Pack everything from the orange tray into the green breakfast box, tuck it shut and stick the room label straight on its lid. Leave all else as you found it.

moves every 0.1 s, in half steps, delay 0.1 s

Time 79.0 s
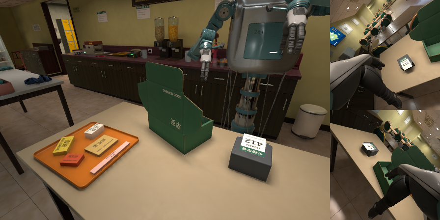C526 R553557467500600500468500405096t515488623i521606624m504606625e553538556 L613519410500600500532500595096t515512623i521394624m504394625e692483420

hold
R494508486500496500500
R485522462499488502500
R474534439501480503500
R471542423501476503500
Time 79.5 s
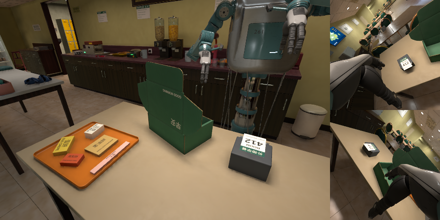C526 R551560462499600500474500404096t515488623i521606624m504606625e552538554 L613519410500600500532500595096t515512623i521394624m504394625e692483420

R467546417500474504500
R466548415498474504500
R466548415498474504500
R466548415498474504500
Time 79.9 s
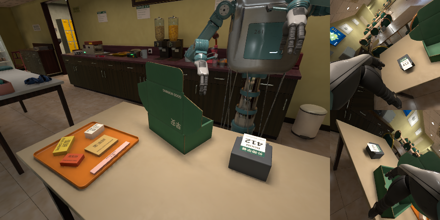C526 R544570445497600501492500400096t515488623i521606624m504606625e547538541 L613519410500600500532500595096t515512623i521394624m504394625e692483420

R468548415498474504500
R468546415498474504500
R471542423498476504500
R474536434499478502500
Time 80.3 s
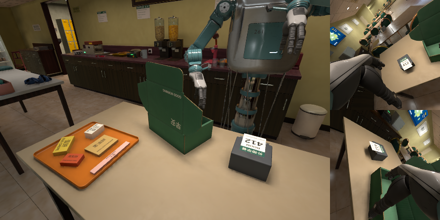C526 R537579427494600500511500401096t515488623i521606624m504606625e544536524 L613519410500600500532500595096t515512623i521394624m504394625e692483420

R482526455499486502500
R492512476499494502500
R499504493499498502500
hold
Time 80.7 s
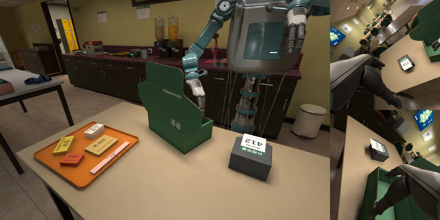C526 R534584419493600499519500402096t515488623i521606624m504606625e544533513 L613519410500600500532500595096t515512623i521394624m504394625e692483420

hold
hold
R500526500500498500500
R500550500500496500500
R502560501500490500500
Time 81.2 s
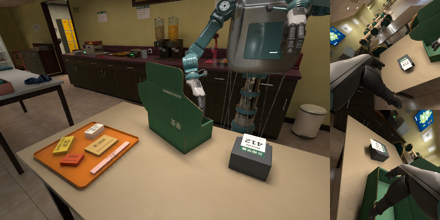C526 R534586419493600499520500402096t515488623i521606624m504606625e545534513 L613519410500600500532500595096t515512623i521394624m504394625e692483420

R500550500500484500500
R500532500500480500500
R500512500500480500500
R500500500500484500500
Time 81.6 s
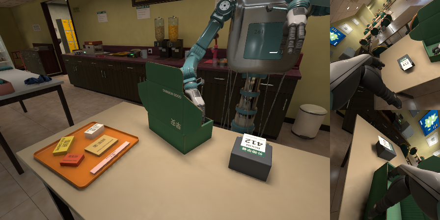C526 R534596419493600498530500405096t515488623i521606624m504606625e547534509 L613519410500600500532500595096t515512623i521394624m504394625e692483420

R499498502500488500500
R496500503500488500500
R493500505500486500500
R488500510500484500500
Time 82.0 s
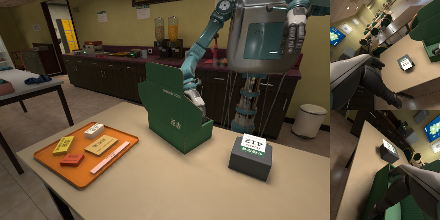C526 R534596419493600497540500408096t515488623i521606624m504606625e546533508 L613519410500600500532500595096t515512623i521394624m504394625e692483420

R488500512500482500500
R486500511500480500500
R484500510500480500500
R483500512500480500500
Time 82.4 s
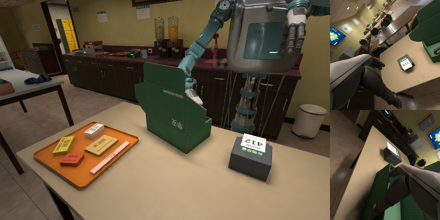C526 R531596422494600497551500414096t516488623i521606624m504606625e544531506 L613519410500600500532500595096t515512623i521394624m504394625e692483420

R483500512500480500500t498500500
R484500510500480500500
R485500508500480500500
R486500506500482500500i501500500
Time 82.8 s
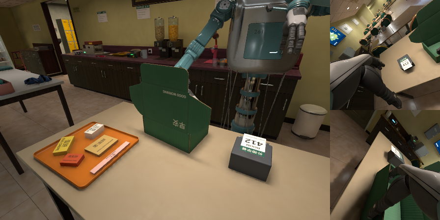C526 R528596424494600496562500422096t516488623i521606624m504606625e543528503 L613519410500600500532500595096t515512623i521394624m504394625e692483420

R488500505500484500500t498500500
R491500505500486500500
R494500504500490500500t497500500
hold
